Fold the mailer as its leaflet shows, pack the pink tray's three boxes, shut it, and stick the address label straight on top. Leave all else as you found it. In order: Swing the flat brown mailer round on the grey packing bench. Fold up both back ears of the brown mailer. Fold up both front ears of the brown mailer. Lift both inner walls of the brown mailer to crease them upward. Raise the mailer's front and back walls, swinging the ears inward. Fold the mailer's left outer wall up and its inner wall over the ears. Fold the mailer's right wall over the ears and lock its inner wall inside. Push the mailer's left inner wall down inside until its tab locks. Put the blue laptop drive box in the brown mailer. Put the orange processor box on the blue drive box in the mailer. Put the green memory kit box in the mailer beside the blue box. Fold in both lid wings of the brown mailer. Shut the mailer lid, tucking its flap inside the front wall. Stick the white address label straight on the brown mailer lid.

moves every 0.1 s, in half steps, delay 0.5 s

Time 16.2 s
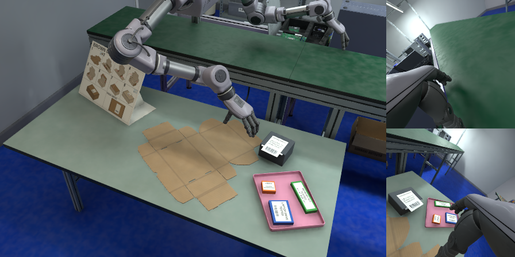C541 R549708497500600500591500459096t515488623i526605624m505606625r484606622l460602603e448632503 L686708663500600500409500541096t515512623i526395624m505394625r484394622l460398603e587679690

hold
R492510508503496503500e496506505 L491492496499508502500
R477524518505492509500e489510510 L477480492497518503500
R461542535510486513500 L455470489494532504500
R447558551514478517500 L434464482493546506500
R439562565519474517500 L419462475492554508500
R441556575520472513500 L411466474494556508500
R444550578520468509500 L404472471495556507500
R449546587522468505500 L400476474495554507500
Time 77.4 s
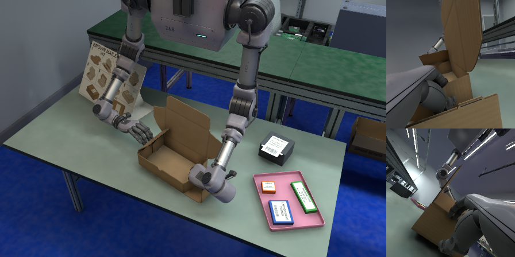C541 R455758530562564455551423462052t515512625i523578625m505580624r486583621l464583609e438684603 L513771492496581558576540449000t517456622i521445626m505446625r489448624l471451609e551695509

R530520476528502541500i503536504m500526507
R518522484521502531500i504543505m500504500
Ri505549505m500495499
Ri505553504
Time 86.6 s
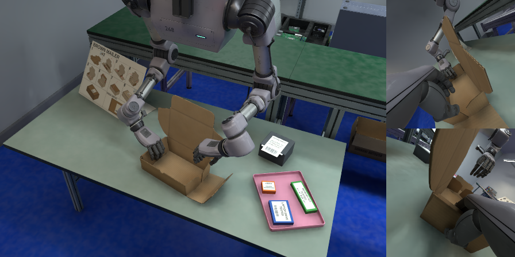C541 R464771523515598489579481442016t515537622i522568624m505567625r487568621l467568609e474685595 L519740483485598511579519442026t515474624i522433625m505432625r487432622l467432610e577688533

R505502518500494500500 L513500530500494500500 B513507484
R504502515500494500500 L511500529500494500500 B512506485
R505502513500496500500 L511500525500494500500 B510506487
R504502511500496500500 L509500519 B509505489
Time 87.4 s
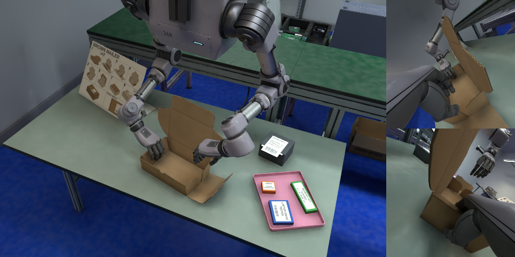C541 R464771523515598489579481442016t515537622i522568624m505567625r487568621l467568609e478684590 L518740482485598511579519442026t515474624i522433625m505432625r487432622l467432610e583681528

hold
hold
R500500500500500500500t503522490m500484493 L525510478501500503500t500503500i500497500m500497500r500497500l499497500
L552522455503502503500t500506500i501494500m500494500r499494500l499494500
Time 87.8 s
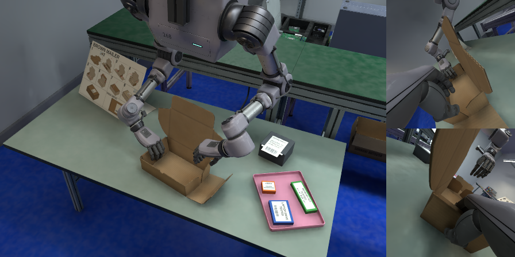C541 R464771522515598489579481442015t515538622i522568624m505567625r487568621l467568609e478683589 L518739482485598511579519442026t515474624i522433625m505432625r487432622l467432610e584679526

Rt502525490i499489497m500481493l501497500 L576528437503502503500t500510500i501491500m500491500r499491500l498491500
L580532432504502506500t500511500i501489500m500489500r499490500l498490500
L581540435505502509500t500510500i501491500m500491500r499491500l498491500
L571544442509502510500t500506500
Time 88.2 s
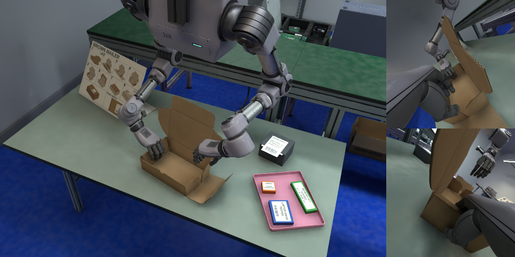C541 R464771523515598489580481442015t516538622i522569624m505567625r487567621l467568609e479683589 L520740481484598511579520442027t515474624i522432625m505432625r487431622l467431610e588678523

L560556452514500517500
L547564464517500525500
L529568480522500529500
L510564491525500533500
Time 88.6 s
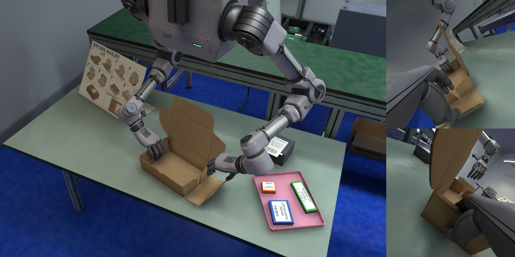C541 R464771522515598489580481442014t516538623i522568624m505566625r488566621l468566609e478683589 L536748467480597515577525441050t515486624i523420625m505420625r486420622l465420610e608669497

L497552501524500530500
L490538507521500527500
L476520520516502518500
L462506531510502511500
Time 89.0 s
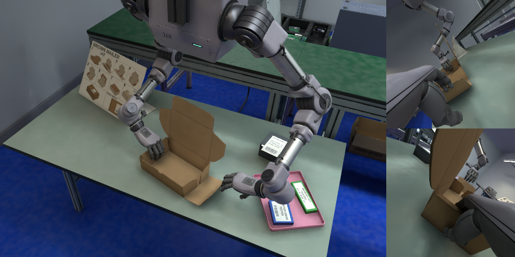C541 R464771522515598489580481442014t516538623i522568624m505566625r488566621l468565609e479683589 L546759460467591525572542445055t515488624i524418625m505418625r486418622l464417610e606671487

L451502542508500508500
L446500544509500508500
L447494542510500513500
L452490536511500516500
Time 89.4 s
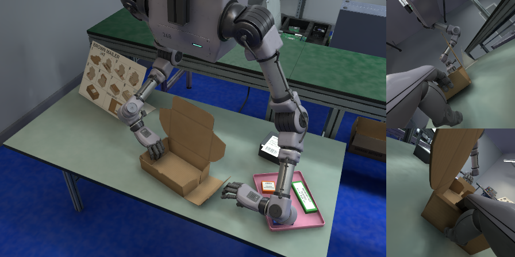C541 R464771522515598489580481442014t516538623i522568624m505566625r488566621l468565609e479683589 L543768461446574540559567455055t515488624i524418625m505418625r486418622l464417610e584685476

L460484532509500510500
Rt501525488i500490497m500482491r500498500 L460478531505500504500i500499501
L461474529502500501500
L464470528
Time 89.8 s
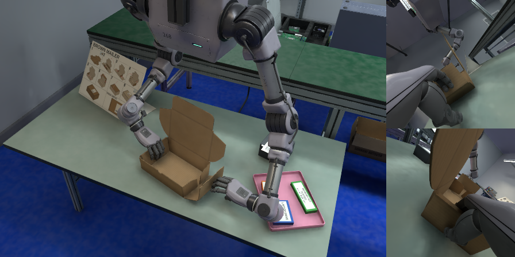C541 R464771522515598489580481442014t516538623i522568624m505566625r488566621l468565609e479683589 L531767471441567545553574459055t515488624i524419625m505418625r486418622l464417610e579688481

L464470528497500497500i500499500
L463476530492500492500
L460482531490500489500
L458490532489498484500i500495500m500498501
